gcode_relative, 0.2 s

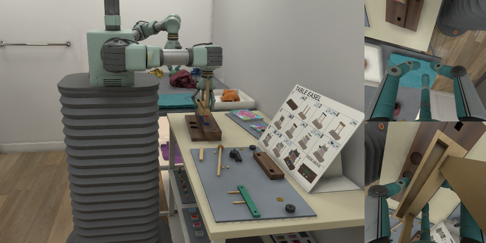R 456 121 122, -3 0 -100, 100 -7 -3, 69, tips 0 -45 147, 36 21 146, -36 21 146. L 318 351 281, 0 0 -100, -70 -71 0, 24, tips 0 20 147, 18 -10 147, -18 -10 146. Base. Camera 98 -1361 571, 15 93 -33, 99 -16 2

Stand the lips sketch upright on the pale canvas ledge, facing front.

T1 G91 G1 X-0.2 Y-0.4 Z0.6 A0.0 B0.0 C0.0 S71.5
T1 M100 (index) 1.3 0.8 0.5
T1 M100 (middle) -1.2 0.5 0.2
T2 G91 G1 X0.0 Y-0.2 Z0.8
